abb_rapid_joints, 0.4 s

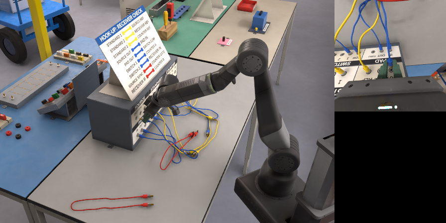R joints -50 30 87 -8 36 16, 495 394 170, 36 30 -88, -64 77 0, 14. Torso joints 451. Camera -656 863 1136, 72 -36 -60, -44 -90 0
MoveAbsJ [-50.3,30.3,86.6,-8.0,35.6,15.9], vmax, fine, tool0;
g_MoveTo 13.5;
Set_torso [451.5];

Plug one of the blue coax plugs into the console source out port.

MoveAbsJ [-50.2,30.6,86.4,-8.0,35.5,15.7], vmax, fine, tool0;
g_MoveTo 0.3;
